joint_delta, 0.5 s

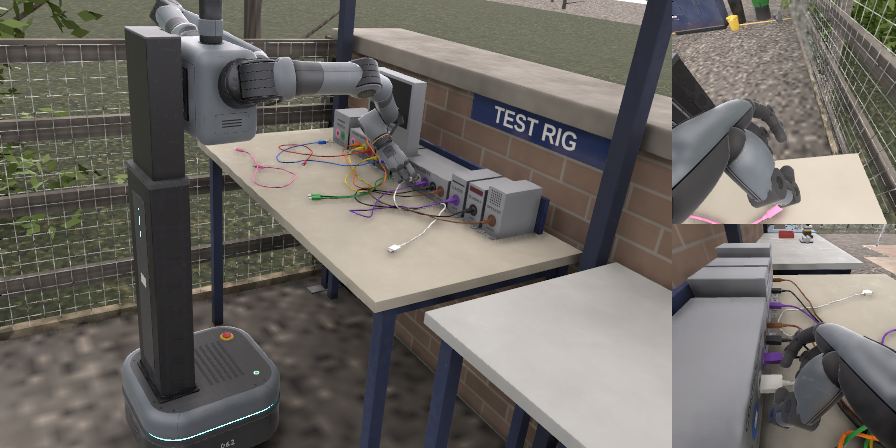R joints 90 30 -111 61 -108 85 0, 654 -190 888, 55 -17 -82, -38 -92 -6, 15, tips 18 25 108, 26 68 109, 6 44 75, -13 40 68. L joints 97 110 -119 119 -87 101 44, 281 440 989, 5 47 -88, 97 19 16, 18, tips 17 -22 108, 26 -70 109, 6 -44 75, -13 -40 67. Torso joints 679. Base. Camera -629 -1621 1568, 52 75 -41, 83 -55 7

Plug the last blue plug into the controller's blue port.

R577596499749558587652502t500498500i500501500m500500500r500500500 L501501501500500501499501t500500500i501500500m500500500r500500500
